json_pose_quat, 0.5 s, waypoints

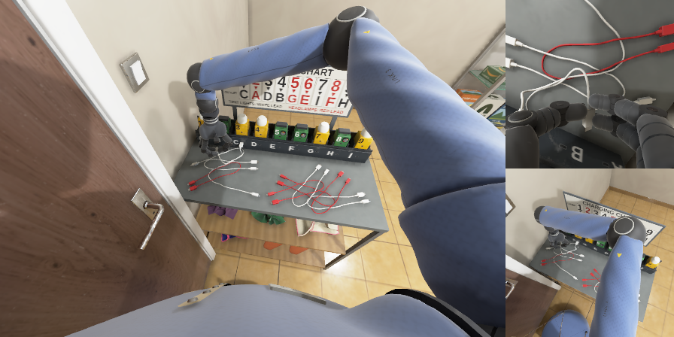R 740 189 63, -1 1 -100, -29 96 2, 4, tips 0 -15 158, 15 8 161, -15 15 161. Base. Camera 133 0 716, 62 2 -79, 3 -100 0
{"arm": {"position": [0.740, 0.189, 0.063], "rotation": [0.005, 0.147, -0.989, -0.007], "gripper": 0.004, "thumb": [0.000, -0.015, 0.158], "index": [0.015, 0.008, 0.161], "middle": [-0.015, 0.015, 0.161]}, "base": [0.000, 0.000, 0.000]}

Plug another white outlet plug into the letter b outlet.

{"arm": {"position": [0.793, 0.179, 0.040], "rotation": [0.004, -0.041, -0.999, -0.009], "gripper": 0.000, "thumb": [0.000, 0.000, 0.148], "index": [0.015, -0.008, 0.152], "middle": [-0.015, 0.000, 0.152]}}
